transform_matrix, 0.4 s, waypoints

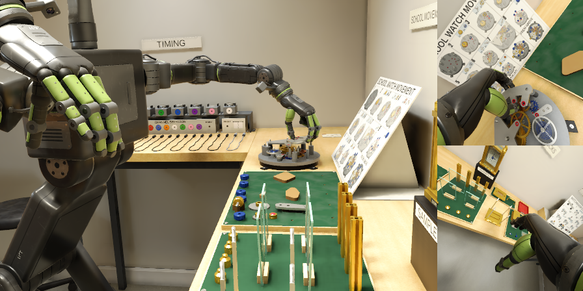R 349 -456 255, 0 0 -100, 100 0 0, 96, tips 15 -12 123, 21 106 124, 4 106 125, -13 107 122, -28 104 102. L 469 422 81, 3 2 -100, -98 21 -2, 37, tips 15 -20 124, 24 -70 125, 5 -75 125, -10 -43 56, -22 -42 51. Base. Camera 683 -835 344, -36 91 -21, 93 35 -5
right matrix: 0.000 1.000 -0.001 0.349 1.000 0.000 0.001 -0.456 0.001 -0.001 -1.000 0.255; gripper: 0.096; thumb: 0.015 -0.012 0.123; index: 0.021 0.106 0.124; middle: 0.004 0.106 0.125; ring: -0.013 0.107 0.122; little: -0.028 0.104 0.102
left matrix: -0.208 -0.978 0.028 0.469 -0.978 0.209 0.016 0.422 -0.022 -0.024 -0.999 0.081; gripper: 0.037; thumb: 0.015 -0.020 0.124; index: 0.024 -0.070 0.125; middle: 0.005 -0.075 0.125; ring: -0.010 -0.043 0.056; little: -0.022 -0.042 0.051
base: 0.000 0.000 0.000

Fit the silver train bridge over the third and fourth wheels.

right matrix: 0.000 1.000 -0.002 0.350 1.000 0.000 0.002 -0.457 0.002 -0.002 -1.000 0.254
left matrix: -0.217 -0.976 0.022 0.469 -0.976 0.217 0.021 0.422 -0.025 -0.017 -1.000 0.073; gripper: 0.023; thumb: 0.018 -0.055 0.112; index: 0.022 -0.051 0.119; middle: 0.005 -0.057 0.119; ring: -0.011 -0.043 0.056; little: -0.021 -0.041 0.052
